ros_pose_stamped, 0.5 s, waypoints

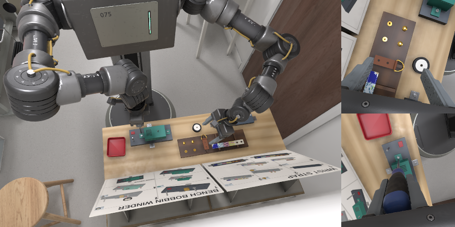R 384 -25 196, 0 0 -100, -99 16 0, 29. L 462 266 95, 1 -42 -91, -100 -2 0, 82. Base. Camera 753 -26 1002, -41 15 -90, 24 97 5
right_pose: {position: {x: 0.3838, y: -0.0252, z: 0.1961}, orientation: {x: 0.650, y: -0.760, z: -0.001, w: 0.000}}
right_gripper: {position: 0.0289}
left_pose: {position: {x: 0.4622, y: 0.2656, z: 0.0951}, orientation: {x: 0.697, y: -0.683, z: 0.155, w: 0.152}}
left_gripper: {position: 0.0824}
base: {forward: 0.0000, left: 0.0000, turn_left: 0.000}

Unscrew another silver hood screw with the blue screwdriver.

right_pose: {position: {x: 0.3842, y: -0.0256, z: 0.1874}, orientation: {x: 0.616, y: -0.788, z: -0.001, w: 0.001}}
right_gripper: {position: 0.0015}
left_pose: {position: {x: 0.4619, y: 0.2656, z: 0.0950}, orientation: {x: 0.697, y: -0.683, z: 0.155, w: 0.153}}
